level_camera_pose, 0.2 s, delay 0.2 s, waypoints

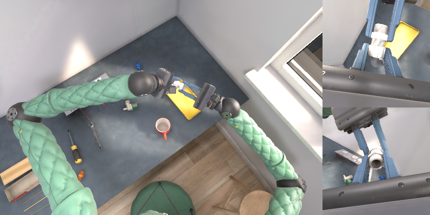R 89 776 330, -89 -4 45, 41 -48 78, 28. L 56 775 347, 62 71 33, -37 64 -68, 32. Base. Camera 1125, 0 96 30, 100 0 0
R522694333411496545541452578028 L514694337562571533463564432032 B500500500

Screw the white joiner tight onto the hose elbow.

R522694333411496545540539583000 L514694337566565538466571438000
